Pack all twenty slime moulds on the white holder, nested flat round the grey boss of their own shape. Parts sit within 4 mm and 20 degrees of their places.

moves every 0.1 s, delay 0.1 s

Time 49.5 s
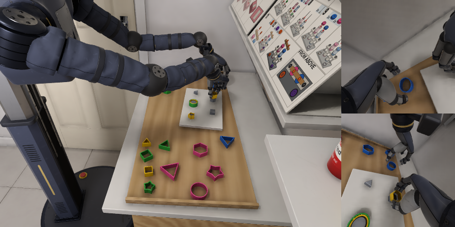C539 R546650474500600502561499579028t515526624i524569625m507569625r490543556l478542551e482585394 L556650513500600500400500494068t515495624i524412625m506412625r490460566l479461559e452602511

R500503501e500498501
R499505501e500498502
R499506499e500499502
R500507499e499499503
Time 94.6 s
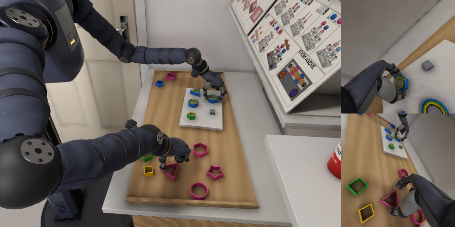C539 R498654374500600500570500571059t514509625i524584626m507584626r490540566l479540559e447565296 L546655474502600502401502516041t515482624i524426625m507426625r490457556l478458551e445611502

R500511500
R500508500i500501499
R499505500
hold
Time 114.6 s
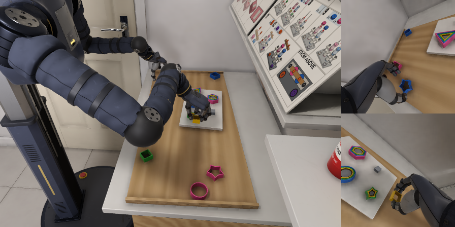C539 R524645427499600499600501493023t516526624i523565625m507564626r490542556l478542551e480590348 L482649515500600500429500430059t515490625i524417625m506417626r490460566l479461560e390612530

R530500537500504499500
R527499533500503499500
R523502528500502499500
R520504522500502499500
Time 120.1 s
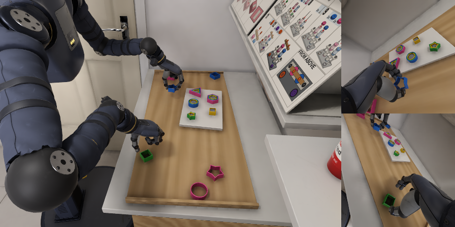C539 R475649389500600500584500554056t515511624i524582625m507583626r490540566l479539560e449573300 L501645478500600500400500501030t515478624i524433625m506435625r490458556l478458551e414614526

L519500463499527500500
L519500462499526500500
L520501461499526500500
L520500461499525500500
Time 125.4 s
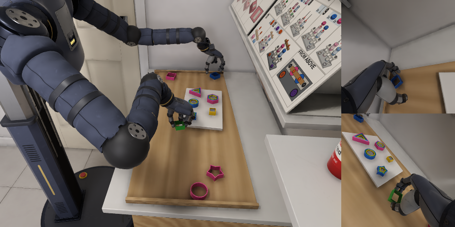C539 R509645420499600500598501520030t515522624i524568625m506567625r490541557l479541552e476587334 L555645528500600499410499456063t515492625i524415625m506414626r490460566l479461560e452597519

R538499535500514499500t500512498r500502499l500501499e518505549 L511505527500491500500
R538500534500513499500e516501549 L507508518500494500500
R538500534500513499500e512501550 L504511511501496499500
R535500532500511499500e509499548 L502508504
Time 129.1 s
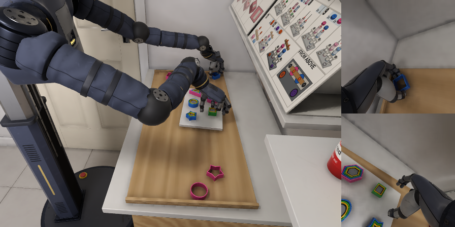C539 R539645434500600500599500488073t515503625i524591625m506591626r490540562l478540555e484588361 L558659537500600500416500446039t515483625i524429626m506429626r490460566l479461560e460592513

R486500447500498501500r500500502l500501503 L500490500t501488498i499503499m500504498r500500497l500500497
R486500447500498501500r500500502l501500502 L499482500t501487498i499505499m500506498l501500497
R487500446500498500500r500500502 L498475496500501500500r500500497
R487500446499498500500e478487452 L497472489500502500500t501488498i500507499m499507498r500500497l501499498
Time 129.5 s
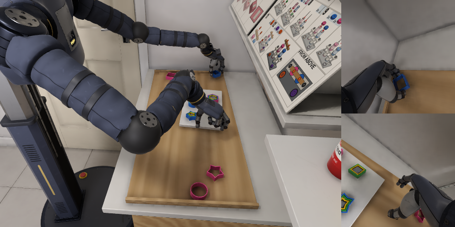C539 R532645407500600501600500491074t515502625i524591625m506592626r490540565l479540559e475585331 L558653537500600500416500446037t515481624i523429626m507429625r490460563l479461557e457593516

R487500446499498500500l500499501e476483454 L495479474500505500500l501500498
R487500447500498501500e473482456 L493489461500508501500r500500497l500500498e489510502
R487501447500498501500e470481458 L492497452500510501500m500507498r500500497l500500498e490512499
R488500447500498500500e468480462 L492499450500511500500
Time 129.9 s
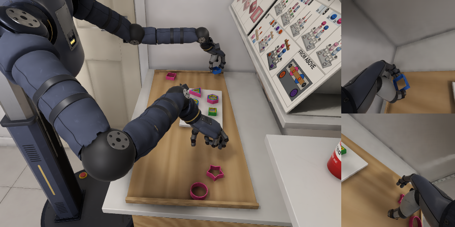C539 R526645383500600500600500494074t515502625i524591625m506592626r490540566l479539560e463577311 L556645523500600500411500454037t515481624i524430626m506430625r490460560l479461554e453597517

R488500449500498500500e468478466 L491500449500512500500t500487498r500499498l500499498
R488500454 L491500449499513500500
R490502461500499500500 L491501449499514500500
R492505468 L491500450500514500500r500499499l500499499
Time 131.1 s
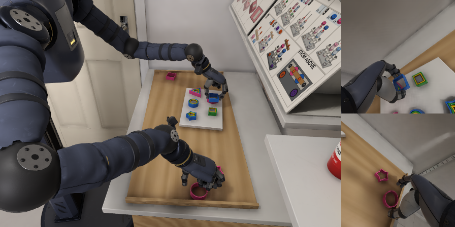C539 R518650352500600500600500498074t515502625i524591625m506592626r490540566l479539560e446567296 L544645460500600500400500508037t515481624i524430626m506430625r490458556l478458551e451607502

L497506479500504500500
L497507486500503500500
L498504493
hold
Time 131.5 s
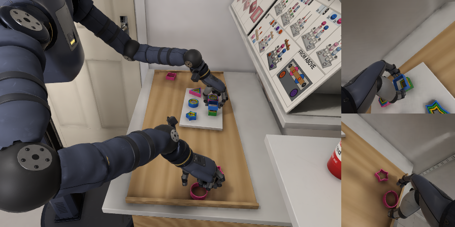C539 R518650352500600500600500498074t515502625i524591625m506592626r490540566l479539560e446567296 L542648449500600500401500515037t515481624i524430626m506430625r490457556l478458551e452608498

L500500501
hold
hold
L500500500
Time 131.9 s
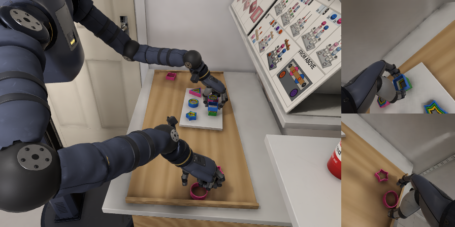C539 R518650353500600500600500498074t515502625i524591625m506592626r490540566l479539560e446567296 L542648449500600500401500515037t515481624i524430626m506430625r490457556l478458551e451608498

L500501500500500499500
L500503499500501497500
L499504499500501497500
L499505500
L500506500
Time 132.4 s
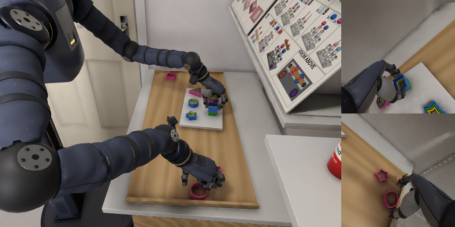C539 R518650353500600500600500498074t515502625i524591625m506592626r490540566l479539560e446567296 L542649449503600500401503516037t515481624i524430626m506430625r490457556l478458551e450608498

L500508500
L500509500
L500509500
L500507500
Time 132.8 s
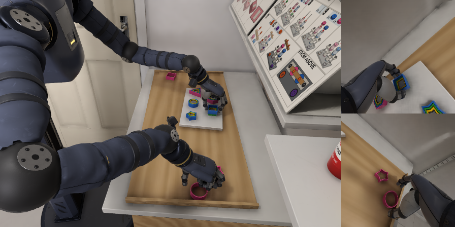C539 R518650352500600500600500498074t515502625i524591625m506592626r490540566l479539560e446567296 L542653449503600500401503516037t515481624i524430626m506430625r490457556l478458551e449609498

L500505500
hold
hold
hold
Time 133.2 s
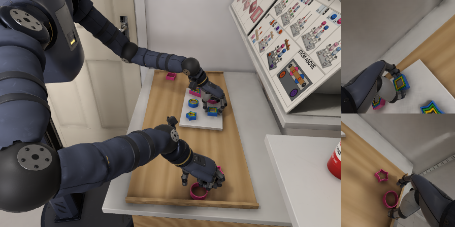C539 R518650353500600500600500498074t515502625i524591625m506592626r490540566l479539560e446567296 L542654449503600500401503516037t515481624i524430626m506430625r490457556l478458551e449610497

R500509500t500504500i500495500m500495500 Lt501494499i499503499m500503499
R500518500 Lt499500500i500501500m500501500
R500521500t500504500i500495500m500495500 Lt500501500i500498500m500498500
R500517500t500504500i500495500m500495500 L500498500t500502500i500497500m500497500
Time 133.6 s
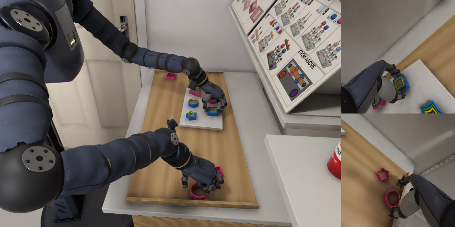C539 R519655352500600500600500498067t515505625i524587625m506587626r490540566l479539560e447570298 L542654449503600500401503516039t514483624i524429626m506429626r490457556l478458551e449610497

R499510500t500504500i500495500m500495500 L499490500t500503500i500496500m500496500
Ri500495500m500495500 L499481502500499500500t500507500i500490500m500491500r500501502l500501501
Rt500504500i500495500m500495500 L495479510500496500500i500490500m500490500r500504504l501503503
Rt500504500i500495500m500494500 L489481520500493500500t501504500r500501505l500501504
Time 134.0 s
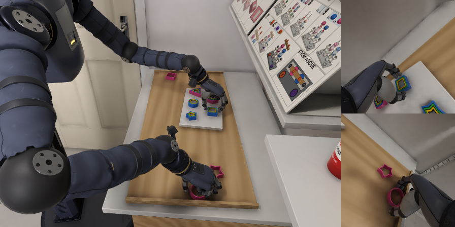C539 R518658353500600500600500498057t515509625i524581625m506582626r490540566l479539560e448571298 L542649450503600500401503514051t514488625i524422626m506422626r490457557l478459551e449609499

Rt500504500i500495500m500494500 L483489533500489500500t501501500r500501503l500501503
Rt500504500i500495500m500494500 L478497542500484501500r500499505l501501506
Rt500499500i500495500m500499500 L475500546500480501500
R500498500t500503500i500499500m500498499 L475500548500478501500e474507521
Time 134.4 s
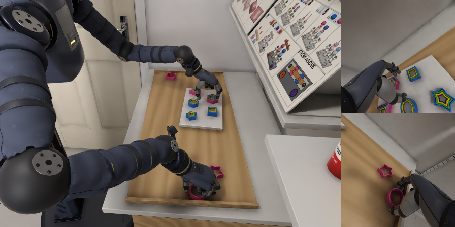C539 R518658353500600500600500498049t515511625i524576625m506576626r490540566l479539560e448571298 L534645465503600500400503494058t515490624i524417626m506417626r490459563l479461557e440613508

R500490500t501509499i500499499m500497498r500500499l500500498 L474501548500476501500r500500502l500500501e475505519
R501481501t501514498i499497499m500495498r500500497l501500497 L474501548500475501500r500501501
R500474505t501513499 L474501549500474501500r500501501
R500473511500499500500i499493500m500492499r500500497l501501497 L475501549500473501500r500501501
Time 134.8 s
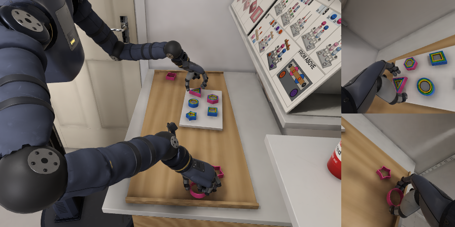C539 R519653353500600500600500498048t515513624i524576625m506576625r490540564l479539558e447568297 L522645487502600500409502458058t515490624i524417626m506417626r490459565l479461559e428615516

R501480527500497500500r500500497 L475500548500473501500
R502489541500495501500l501500498e521508513 L474501548500473501500
R502496549500493501500t500513499r500500497l500500498 L475502549500474501500e483500511
R502499551499493500500 L475501549500476501500e484498512
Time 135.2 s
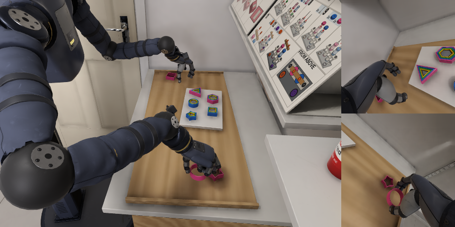C539 R519645366500600500600500504047t515512625i524575626m506575626r491540561l479539555e454571302 L511645508502600500433501426058t515490624i524417626m506417626r490460566l479461559e420616520

R501500552500492500500r500501497l500500498 L476500545500479501500e485498510
R501500552500491500500 L478501541500482501500e486498509
R501500551500491500500r499501498l500501498 L481503535500485501500e488498508
R502500552500491500500 L485506529500489501500
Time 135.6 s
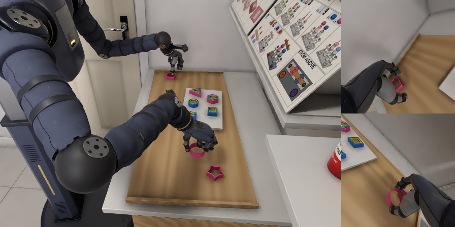C539 R520645390500600500599500517047t515512625i524575626m506575626r491541558l479540553e466579314 L501645527501600500459500409058t515490624i524417626m506417626r490460566l479461559e413615524

R502500552500491500500 L490510519500492501500
R501500552501491499500r500502499l500501499 L494512512500494500500
R502500551501490499500e520508536 L497507505
R502499551500490500500e521504539 L499502501
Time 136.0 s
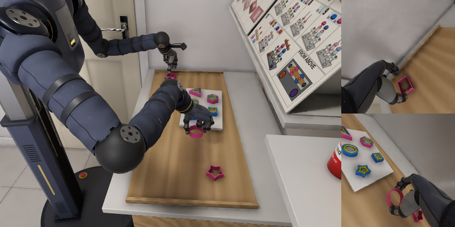C539 R520645410500600500596500529047t515512625i524575626m506575626r490541556l478541551e473583326 L497649535500600499469500405058t515490624i524417626m506417626r490460566l479461559e410616525

R502499552500491500500e518505540
R501500552500491500500e515505541
R501500551500491500500e513504542
R501500550501492499500e511502542
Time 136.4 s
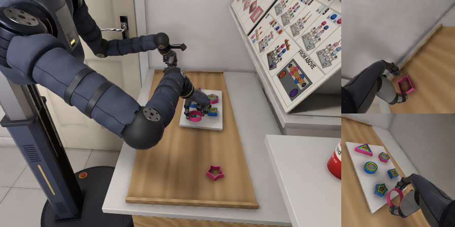C539 R521645436499600499590501544047t515512625i524575626m506575626r490543556l478541551e483586349 L497650535500600500469500405058t515490624i524417626m506417626r490460566l479461559e410616525

R501500547501493499500
R501500543500494500500
R501500536500496500500
R501502530501497500500
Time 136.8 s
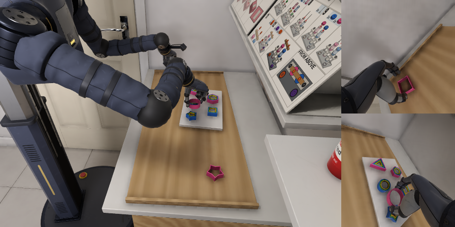C539 R522646454500600499585501553047t515512625i524575626m506575626r490543556l478541551e485586363 L497650535500600500469500405058t515490624i524417626m506417626r490460566l479461559e410616525

R501505522501497499500
R500507514
R500505507500499500500
hold
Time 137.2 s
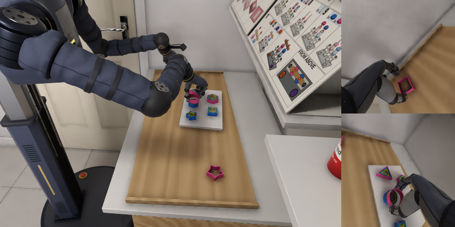C539 R522648465500600500583500556047t515512625i524575626m506575626r490543556l478541551e485587372 L497650535500600500469500405058t515490624i524417626m506417626r490460566l479461559e410616525

hold
hold
R500501500502500499500
R500503500503500499500
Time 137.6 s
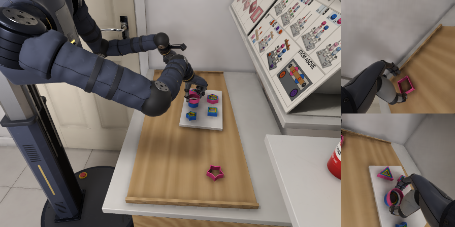C539 R523648466500600501583499556047t515512625i524575626m506575626r490543556l478541551e485588373 L497650535500600500469500405058t515490624i524417626m506417626r490460566l479461559e410616525

R499504500
R500505500
R500507500
R500508500
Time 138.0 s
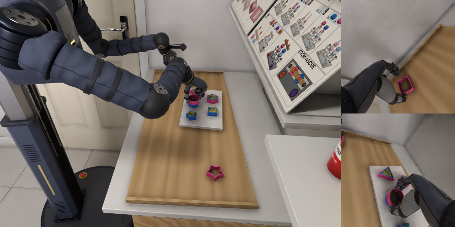C539 R523651466501600502583498556047t515512625i524575626m506575626r490543556l478541551e484589372 L497650535500600500469500405058t515490624i524417626m506417626r490460566l479461559e410616525

R500508500
R500508500
R500507500
R500504500e501499501
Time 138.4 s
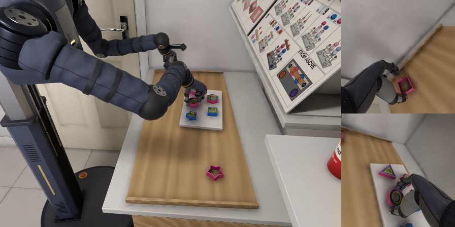C539 R523654466501600502583498556047t515512625i524575626m506575626r490543556l478541551e483591373 L497650535500600500469500405058t515490624i524417626m506417626r490460566l479461559e410616525

hold
hold
R499501500
hold
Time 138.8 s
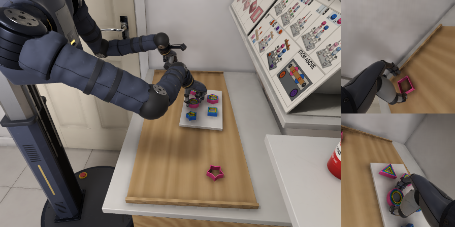C539 R523654466501600502583498556047t515512625i524575626m506575626r490543556l478541551e483590373 L497650535500600500469500405058t515490624i524417626m506417626r490460566l479461559e410616525

hold
hold
L500507500
L500513500
L500515499
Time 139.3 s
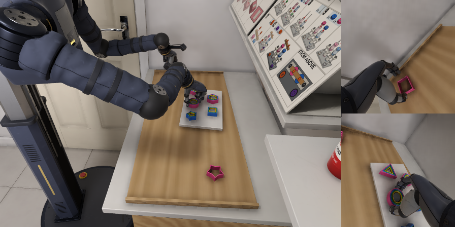C539 R522655466501600502583498556047t515512625i524575626m506575626r490543556l478541551e483590373 L497652535500600500469500405058t515490624i524417626m506417626r490460566l479461559e410616524

L499515499
L499512500
L500508500
hold
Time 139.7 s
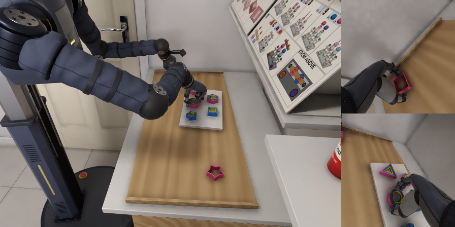C539 R522655466501600502583498556047t515512625i524575626m506575626r490543556l478541551e483590373 L497657535500600500469500405058t515490624i524417626m506417626r490460566l479461559e409617523

L500501500
hold
hold
R500500500t500509499i500496499m500496499 L500500500t500496500i500504500m500505500
R500499500t500503500i500499500m500498500 L500501500t500495500i500505500
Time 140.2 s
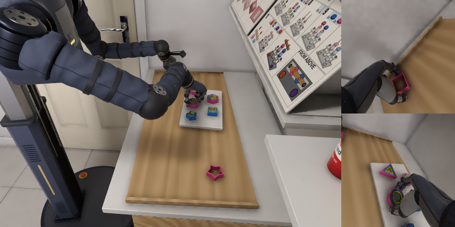C539 R522655466501600502583498556047t515512625i524575626m506575626r490543556l478541551e483590373 L497658535500600500469500405058t515490624i524417626m506417626r490460566l479461559e409617523

Rt500499500i500501500m500501500 Lm500506500
R500498500t500498500i500502500m500502500 Lt500496500i500505500m500506500
R500490500t500497500i500503500m500503500 Lt500496500i500506500m500506500
R500482498t500496500i500504500m500504500 L500498499t500496500i500506500m500506500
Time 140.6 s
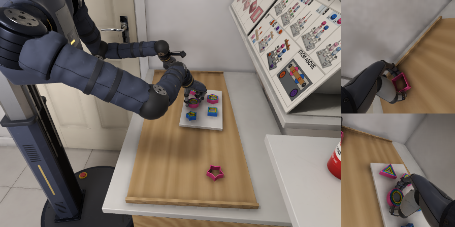C539 R522654466501600502583498556052t515510625i524577626m506577626r490543556l478541551e483590373 L497658535500600500469500405046t515485625i524423626m506424626r490460566l479461559e409617523

R502479488500503500500t500494500i500510500m500510500r500500503l500500503 L500489499t500499500i500501500m500501500
R504481477500505500500t500498500r500499504l500499503 L501479499t500494499i499502499m500502498r500500499
R505489464500509501500m500505500r500498507l501498506e501495470 L503473494500502501500t500489498i499504499m500504498r500500497l500499498
R505497454500512501500r500499504l500499504e498498464 L507472486500505501500t500487498i499505499m500506498l501500497
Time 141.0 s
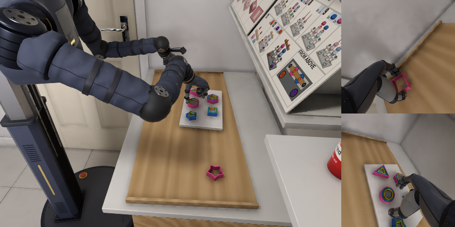C539 R523645459501600503586498552065t514506625i524586626m506587626r490542559l478541554e485588367 L497652535500600500469500405045t515485624i524425625m506425625r490460565l479461559e409617523

R506500448499515501500r500501503e494500462 L515481472500510500500r500500497l501499497e515498499
R507501447499517500500r500500502l500500502e492501464 L522491460500515500500i500507499m500507499r500500497l501499498
R507500447499518500500e491499465 L525496454500519500500r500500497l500500498
R507501447499519501500e489500467 L525499452500522500500r500500497l500500498
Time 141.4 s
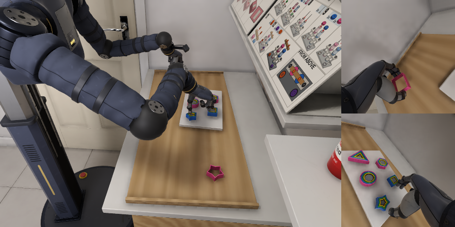C539 R527645433501600502597499526065t514506625i524587626m506587626r490541564l478540558e482587347 L506645518500600500449500414043t515484624i524426625m507426625r490460561l479460555e418616521

R507500447500520501500r500500502l501500501e488499469 L525500452500524500500
R506500447500520500500r500500502e488497470 L526500452499526500500t501488498i499506499r500499497l500499498
R506500447499520500500r500499501 L526500452499526499500
R507500447499519501500 L525500452500526499500
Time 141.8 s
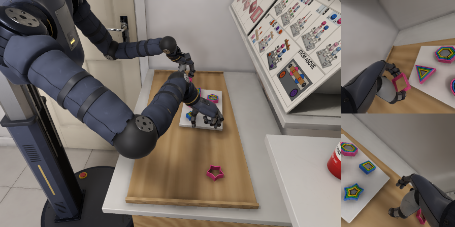C539 R529645412501600502600499499065t514506625i524587626m506587626r490541566l479540559e477587336 L516645499499600500423499436043t515484624i524426625m507426626r490459558l479460553e425615518

R507500447499519501500 L525500452500527500500r499499498l500499498
R507500448499518500500e488493476 L526500451499527500500
R506500451499516500500e489491477 L526500451499526499500
R506501455499513501500e489492480 L526500452499525499500m499506498r500498499
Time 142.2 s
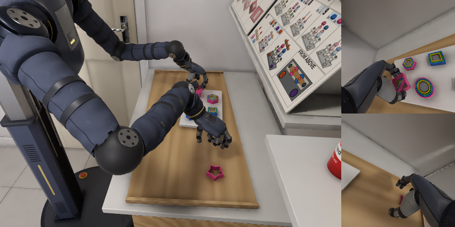C539 R532645388501600501596499471065t514506625i524587626m506587626r490540566l479540559e471585325 L527645477499600501404499472043t515484624i524426625m507426626r490458556l478458551e434614512

R505503462500510501500e490494484 L524500455499522500500
R504506469500508500500 L522500459499518500500
R502509479499506500500 L519501465499515499500
R501511487499504500500 L516502471499512499500
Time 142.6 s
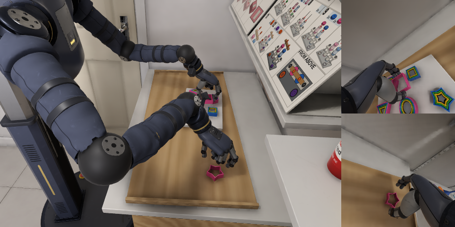C539 R534648371500600500590500456065t514506625i524587626m506587626r490540566l479540559e466582317 L539645456500600501400500506043t515484624i524426625m506426625r490457556l478458551e448609502

R501508495500502500500 L511506479499508500500
R500502499500501500500 L508507486500505500500
L504505493
R500500501
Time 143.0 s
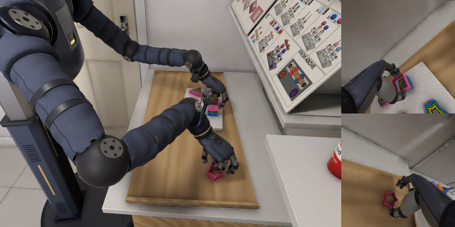C539 R534650370500600500589500454065t514506625i524587626m506587626r490540566l479540559e466583317 L542648449499600501401499515043t515484624i524426625m506426625r490457556l478458551e451608498

L499500500499500499500
hold
hold
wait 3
R500499501
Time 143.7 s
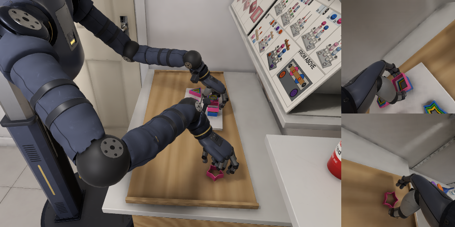C539 R534650370500600500589500454065t514506625i524587626m506587626r490540566l479540559e466583317 L542648449500600500401500515043t515484624i524426625m506426625r490457556l478458551e451608497

hold
hold
hold
L500500499503502497500
L499501498505503494500
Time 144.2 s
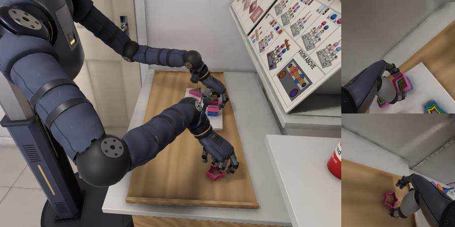C539 R534650370500600500589500454065t514506625i524587626m506587626r490540566l479540559e466583317 L542648449500600500401500515043t515484624i524426625m506426625r490457556l478458551e451608497

L499502498503502496500
L499503499
L500504500
L500505500
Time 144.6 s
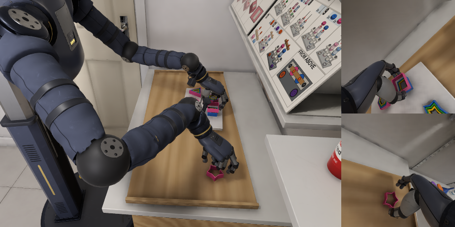C539 R534650370500600500589500454065t514506625i524587626m506587626r490540566l479540559e466583317 L542649449506600504402505518043t515484624i524426625m506426625r490457556l478458551e450609498

L500506500
L500508500
L500508500
L499508500
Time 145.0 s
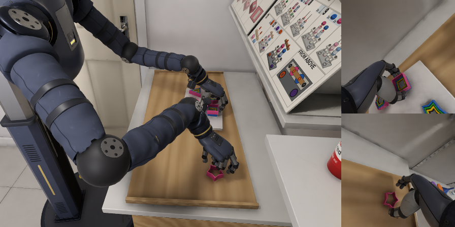C539 R534650370500600500589500454065t514506625i524587626m506587626r490540566l479540559e466583317 L542652449505600504402505518043t515484624i524426625m506426625r490457556l478458551e450609497

L500506500
L500504500
hold
hold
